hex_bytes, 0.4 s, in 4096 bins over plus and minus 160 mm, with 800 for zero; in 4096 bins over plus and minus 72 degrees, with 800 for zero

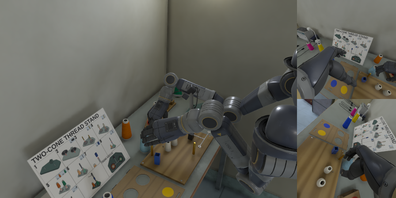R 41 746 929, 5 100 -5, -68 0 -74, 39, tips 15 20 124, 24 74 125, 6 74 125, -10 40 67, -21 39 60. L 30 573 701, -15 80 58, 98 4 19, 96, tips 15 12 123, 21 -106 124, 4 -106 125, -13 -107 122, -28 -104 102. Base. Camera 865, -1 53 85, 100 2 0

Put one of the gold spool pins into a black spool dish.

7F0A958B381179F5B196E8008008008008008008008008008008008008008008007FB7FA7FD800800800000800800800800800800800800800800800800800800800800800800
